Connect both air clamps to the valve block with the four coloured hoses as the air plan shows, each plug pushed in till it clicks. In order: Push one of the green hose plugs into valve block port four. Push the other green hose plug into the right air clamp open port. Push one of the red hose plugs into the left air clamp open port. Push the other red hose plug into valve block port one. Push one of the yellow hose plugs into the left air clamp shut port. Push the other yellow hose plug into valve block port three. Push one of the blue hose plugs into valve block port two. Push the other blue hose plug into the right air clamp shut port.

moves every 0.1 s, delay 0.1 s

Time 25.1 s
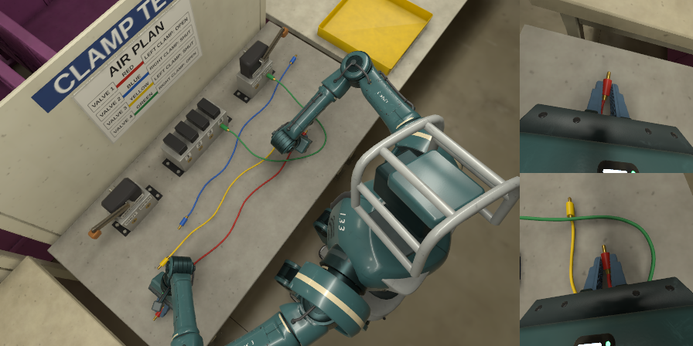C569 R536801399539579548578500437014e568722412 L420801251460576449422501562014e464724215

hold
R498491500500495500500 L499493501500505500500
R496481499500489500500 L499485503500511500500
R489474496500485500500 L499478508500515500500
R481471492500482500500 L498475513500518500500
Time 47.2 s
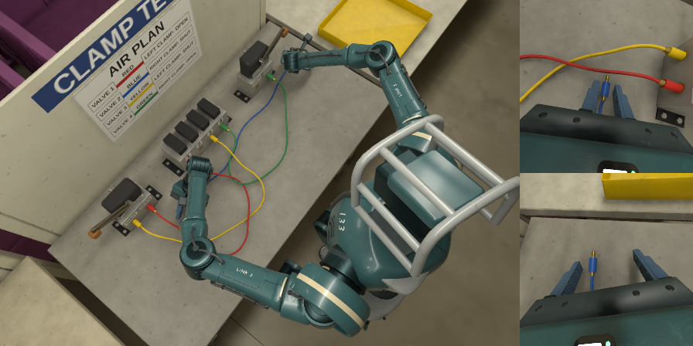C569 R539797480523575562594500465092e586719418 L434797320466576445415500552025e460730281

R500505499 L500507501
R502502497500502500482 L500503500
R506501493500505500500 L500501500
R508500489500508500479 L500501500500500499475
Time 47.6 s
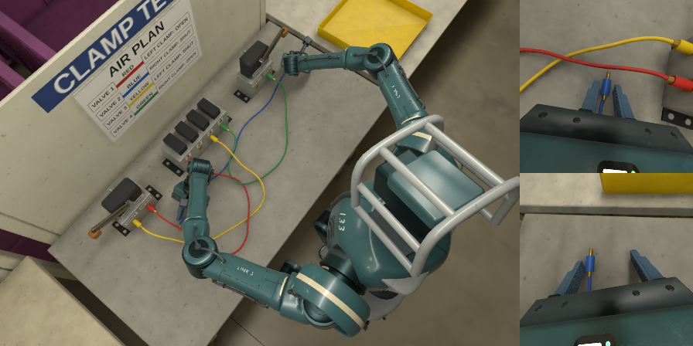C569 R539800479524575561593500464078e585721418 L434801321466576445415500552025e461732282

R511499487500511500500 L500500500
R513500486500513500479
R513501487500514499500e496499499
R513501488500514499482
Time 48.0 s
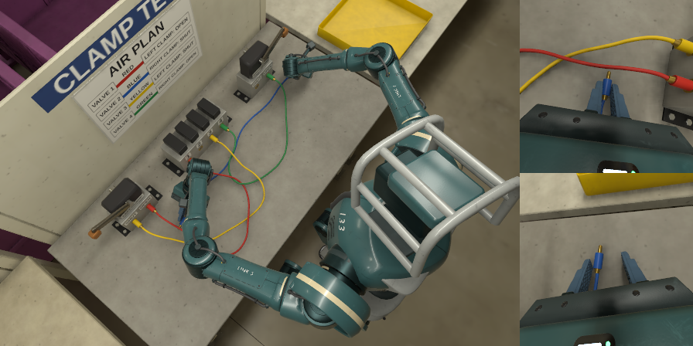C569 R543800474532575557587501450048e586721418 L434801320467576445415501552014e461732282

R509499491500511500500
R507500494500508500500
R505500496500506500500
R503500497
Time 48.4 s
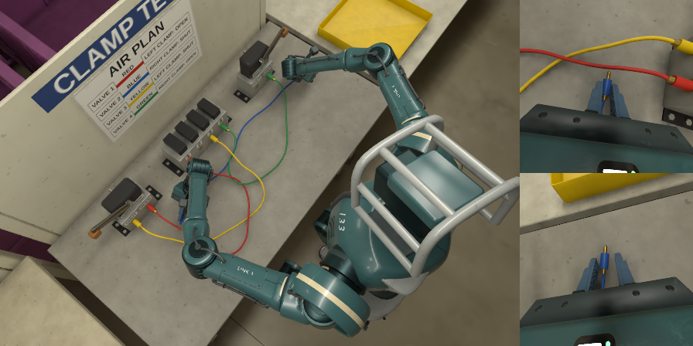C569 R548800470542575551577500436030e585721418 L434801320467576445415501552014e461732281

hold
hold
hold
hold
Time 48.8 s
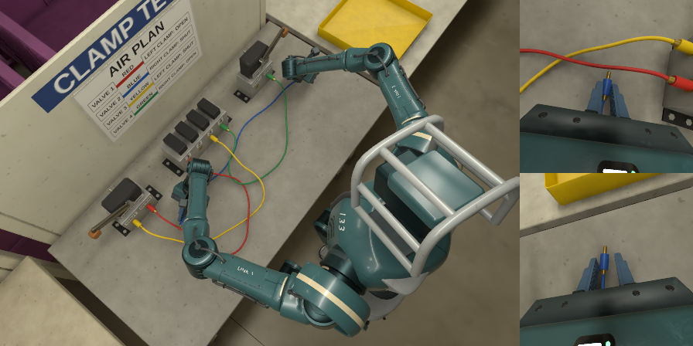C569 R548800469543575550576500434030e585721418 L434801320467576445415501552014e461732281

R500500500500501500500
R501501498500504500500
R503502496499509500500
R504502495499512500500
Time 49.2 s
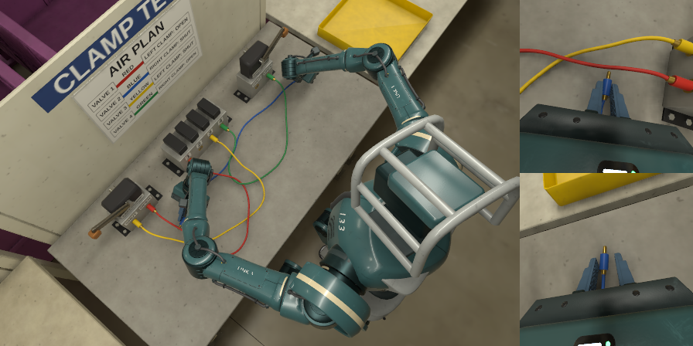C569 R549800468545575548572500431030e583722417 L434801320467576445415501552014e461732281

R504501495500512500500
R502501496500509500500
R501501498
hold
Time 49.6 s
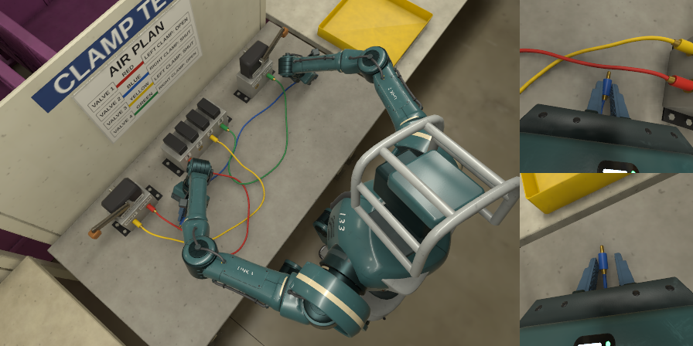C569 R550800466552576540562500421030e581723416 L434801320467576445415501552014e461732281

hold
R500500500500500500470
hold
hold
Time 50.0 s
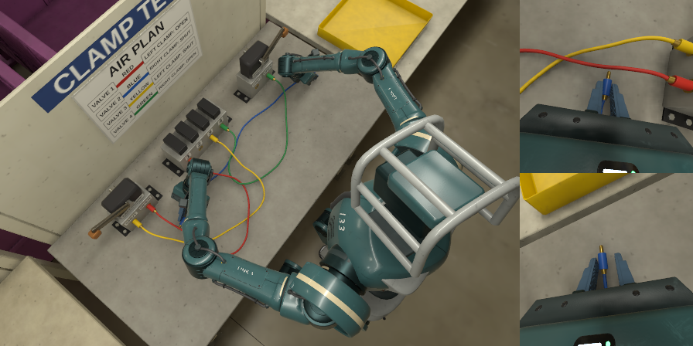C569 R550800466552576540561500421022e581723416 L434801320467576445415501552014e461732281

hold
hold
hold
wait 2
R499495500500495500500 L501496503500505500500
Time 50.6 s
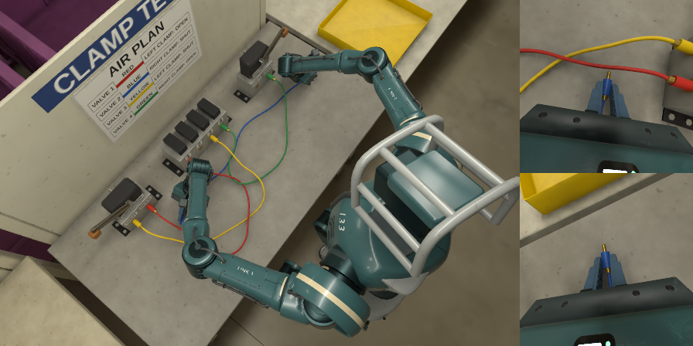C569 R550801466552576540561500421014e581723416 L434801320467576445415501552014e461732281

R498490500500490500500 L502491506500510501500
R498484500500486500500 L503486508500514501500
R496481499500483500500e519481505 L503483511500516500500e497494497
R493480496500481500500e518480504 L505481514500517500500e497486499
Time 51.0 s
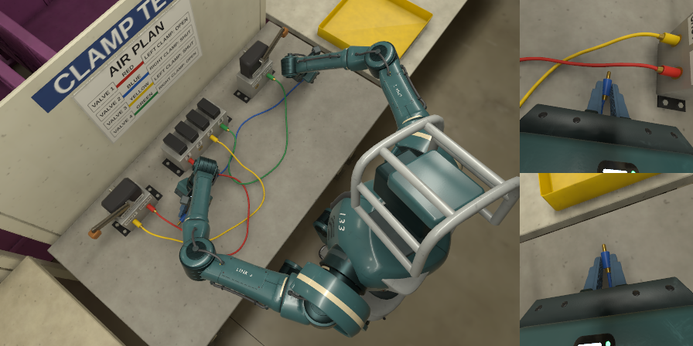C569 R549795466545576548573499432014e586720418 L435796323457576451425500566014e460729280

R489480493500481500500 L507481516500517500500e497481500
R487483490500481500500 L509483519500517500500
R485485488500482500500 L510486520500517499500
R483488485500482500500 L511488522500518500500
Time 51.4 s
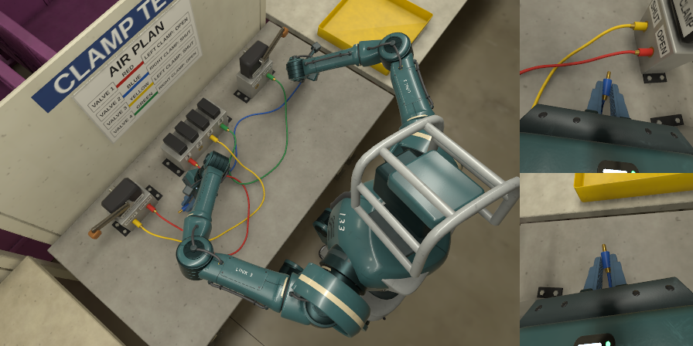C569 R543787462527575560591500459014e594712419 L439788332445576465447500585014e459722280

R482491484499481500500 L512491522500518500500
R482494483499481500500 L513493523500517500500
R482496483500481501500 L514494524500517500500
R481498482500481501500e504494500 L515495524501518500500
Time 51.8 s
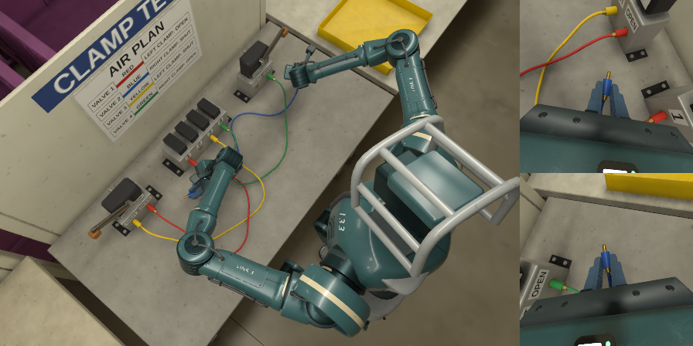C569 R536784456511576564599500483014e597710419 L444785340438576479468500595014e460720282

R481498481500481500500 L514497524501518500500
R480498481500481500500 L514499524500517500500
R481500481499482500500 L515499524500517500500
R481500482499482500500 L516499524500517500500
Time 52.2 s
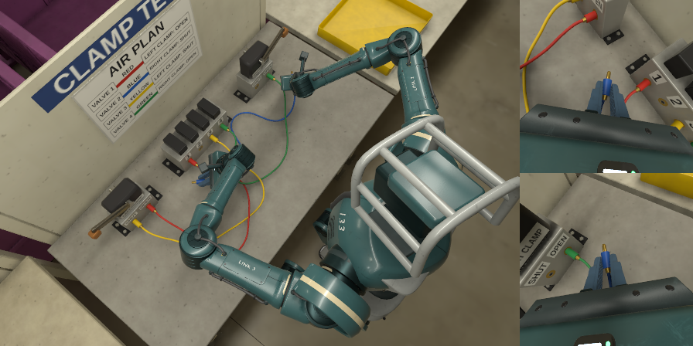C569 R527783448492576565599500512014e598708419 L450784351435576496494500600014e461718286

R481500481500481501500 L516500524500518500500
R481501481500481501500e506506501 L515501524501518500500
R480502481500481500500e504508501 L515501525501518499500
R480504483500481500500e498505500 L513503525500517499500
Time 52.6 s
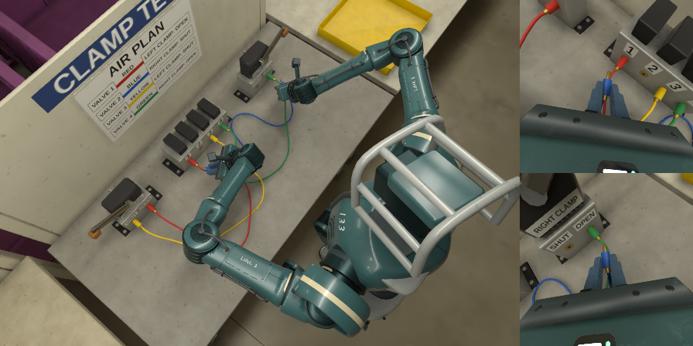C569 R517783439472576559590500543014e599710420 L458784363437576516525500597014e463717289

R479508486500481500500 L510506525500517500500
R481512494499481500500 L503512521501517500500
R484515502499481501500 L496516516501518500500
R485512506500483501500 L489513513500516500500
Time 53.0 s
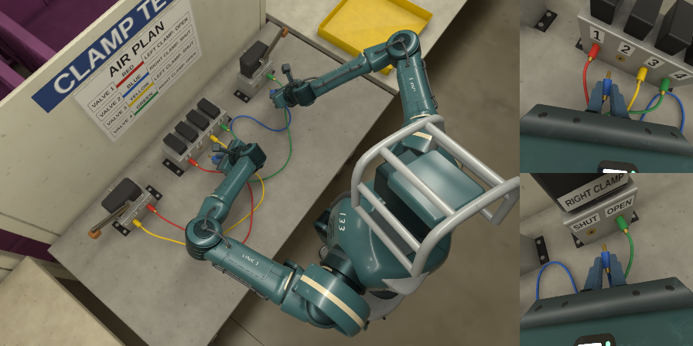C569 R510787436458576550577500564014e598711420 L460787371442576530546500589014e464718291

R486506507500485500500 L488507512500514500500
R489501506500489500500 L490502509501510500500e498497497
R494500504500494501500 L494500505501505500500
R497500502e500502500 L497499503500502500500
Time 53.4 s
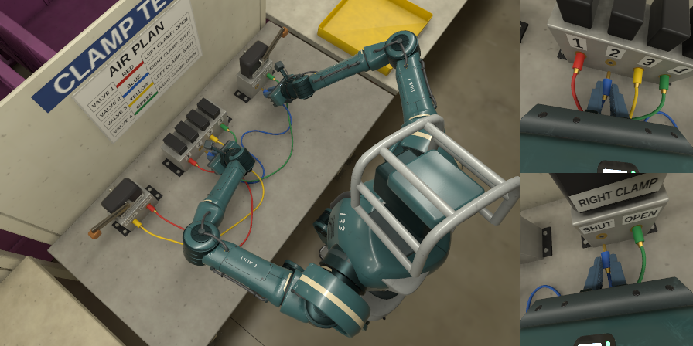C569 R504790439449576540562500579014e598711420 L456790376449576541562499578014e462719288

Re500502500
hold
hold
hold
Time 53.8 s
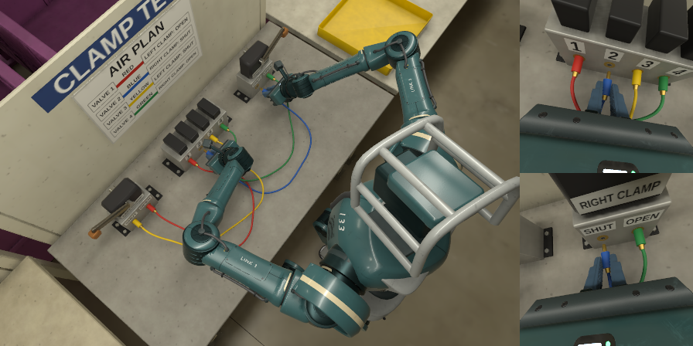C569 R504790439448576540562500579014e598712420 L456790376449576541562500578014e462719288

hold
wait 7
R499500501500500499500 L498500501
R497500502 L496500502
R496500502 L496501502499500499500
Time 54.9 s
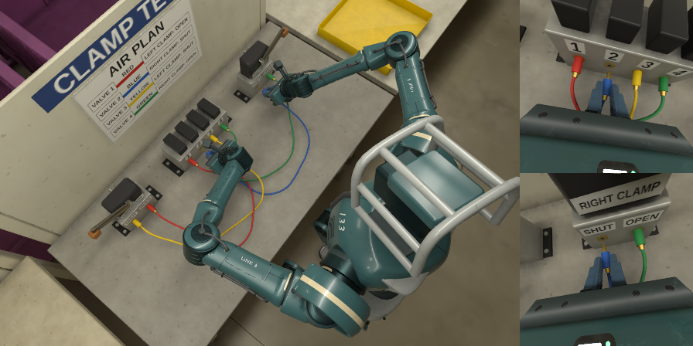C569 R504790440449576540562500578014e597712420 L455790376449576541562500578014e462719288

R496501502 L496501503
R495501504 L495500504
R494500505 L494500504
R493500505 L493500505
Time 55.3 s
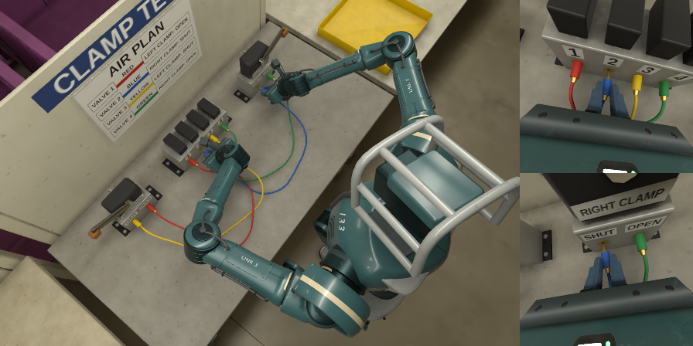C569 R501790441449576540562500578014e595712419 L453791378450577540562500578014e463719289

R493500505 L493499505
R492500506 L492499506
R490500508 L489499508
R488500509 L488500510501500501500
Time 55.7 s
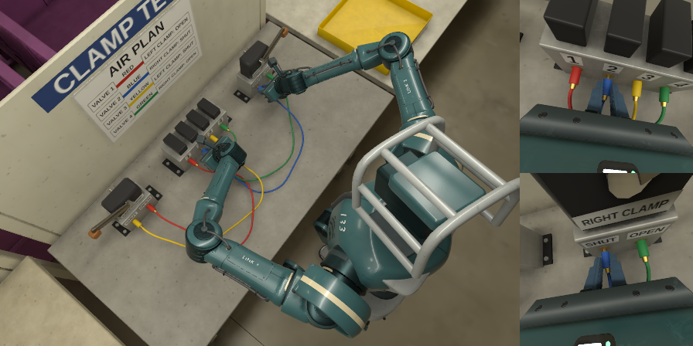C569 R499790443450577540562500578014e592712419 L451791380450577540562500578014e463720290

R487500511 L487499511
R487500510 L487499510
R491499507
R495499504 L495499504
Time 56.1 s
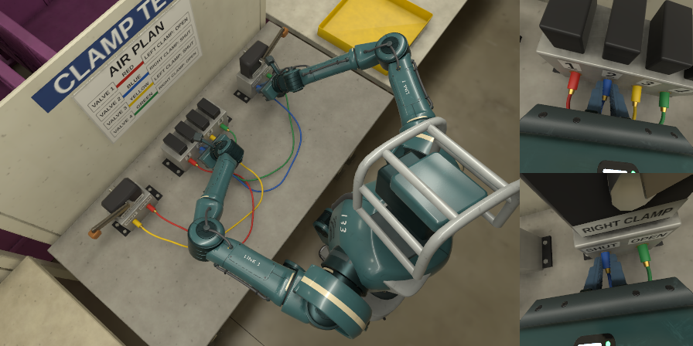C569 R498790444451578539562500578014e590711419 L449791381451578539562500579014e464720291

R498499501 L498500501
R501499500 L501500500
R502499499 L502500499
hold
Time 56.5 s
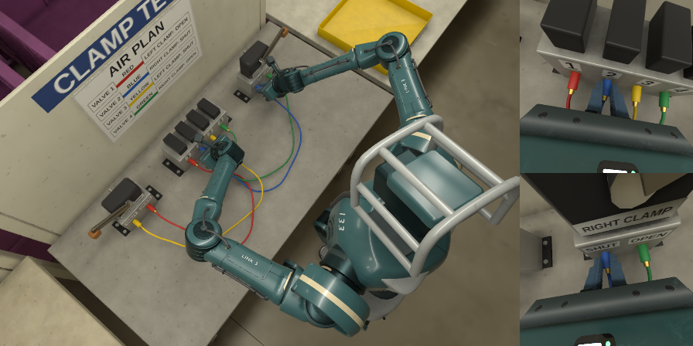C569 R498790444449576540562500579014e592712419 L449791381449576540562500578014e463720290

hold
R501499499500500500521 L502500499500500500521
hold
L501499499
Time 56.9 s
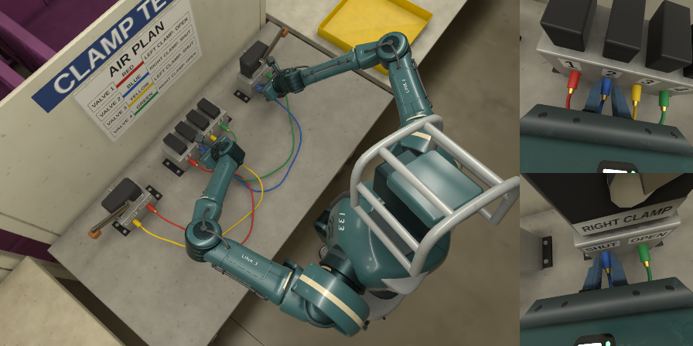C569 R498790444449576540562500579021e592712419 L450791381450576540562500578024e463720290

hold
R501499499 L500498499
R503490498 L503490498
R507480495 L506480495e497485496
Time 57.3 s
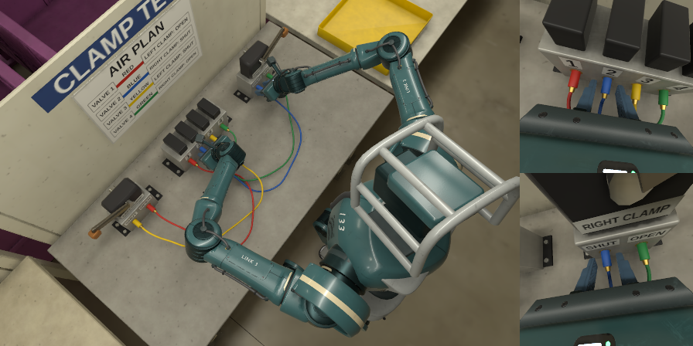C569 R499789443449576540562500579035e592712419 L450790380450576540562500578035e463720290

R513471490e509492501 L512471490e495478492
R520465486500500500513e529486501 L519466485500500500513
R528464480e536484499 L528464480
R533468476500500500526e538488497 L532467476500500500526
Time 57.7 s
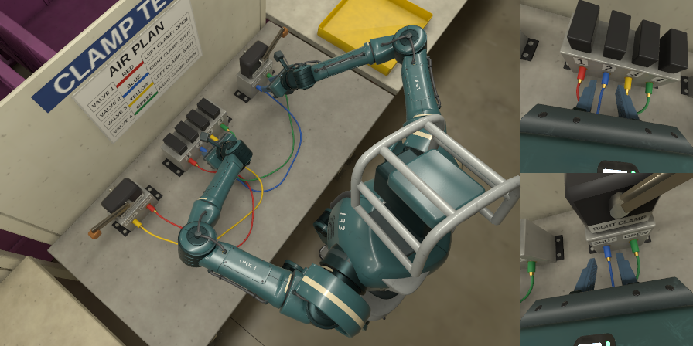C569 R506776438449576540562500579041e601706419 L457777375449576541562500578040e461712286

R531473476 L531473476
R527479479500500500521 L528479480499499499521
R519487486 L519487486e500487496
R512493492 L512492491
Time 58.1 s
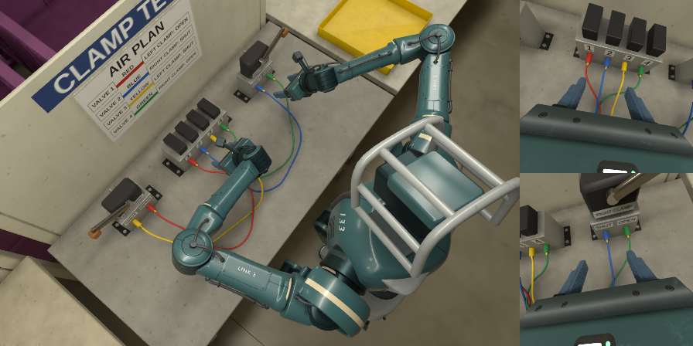C569 R519764428449576540562500579075e618703417 L470765364450576540562499578075e460703281

R506497496 L505497495500500500500
L502500499
hold
hold
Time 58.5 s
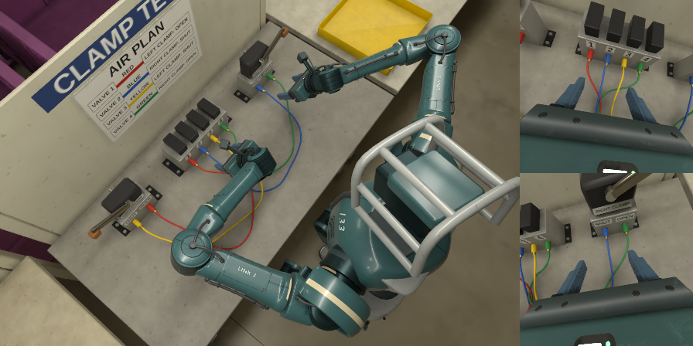C569 R520764426449576540562500579075e620703417 L471764363450576540562499578075e460702280

L500500500
hold
hold
hold
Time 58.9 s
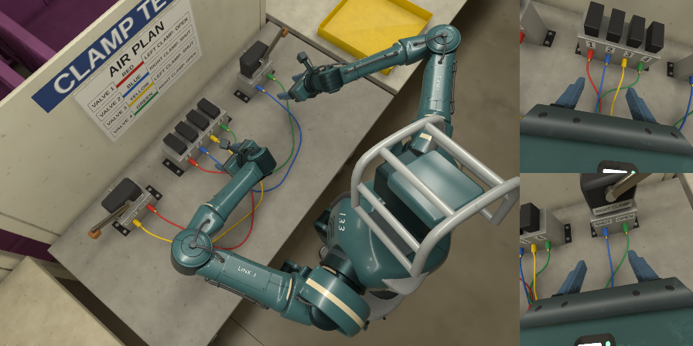C569 R520764426449576540562500579075e620703417 L471764363450576540562499578075e460702280

hold
hold
hold
hold
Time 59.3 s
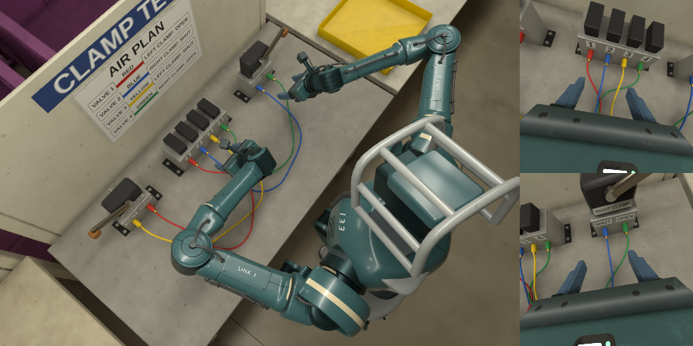C569 R520764426449576540562500579075e620703417 L471764363450576540562499578075e460702280

done
